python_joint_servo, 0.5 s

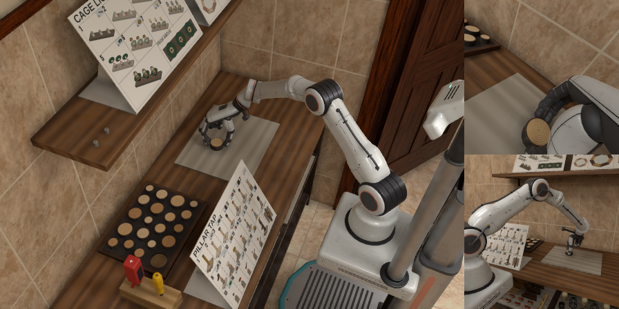R joints 28 53 74 41 49 -93, 760 -207 40, -1 18 -98, 96 29 4, 53, tips 22 29 177, 33 103 178, 9 103 178, -14 57 93, -30 55 84. Torso joints 536. Base. Camera 87 1050 1523, 29 -61 -74, -90 -44 1
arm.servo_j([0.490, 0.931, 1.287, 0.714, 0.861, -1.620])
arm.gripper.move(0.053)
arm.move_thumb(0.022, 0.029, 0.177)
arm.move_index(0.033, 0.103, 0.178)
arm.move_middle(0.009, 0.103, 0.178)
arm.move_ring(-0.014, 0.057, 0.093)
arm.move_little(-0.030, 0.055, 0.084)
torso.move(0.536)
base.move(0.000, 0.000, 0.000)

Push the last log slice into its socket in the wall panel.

arm.servo_j([0.465, 0.837, 1.335, 0.664, 0.900, -1.584])
arm.gripper.move(0.036)
arm.move_thumb(0.022, 0.043, 0.175)
arm.move_index(0.033, 0.096, 0.177)
arm.move_middle(0.009, 0.096, 0.177)
arm.move_ring(-0.014, 0.058, 0.085)
arm.move_little(-0.029, 0.057, 0.077)
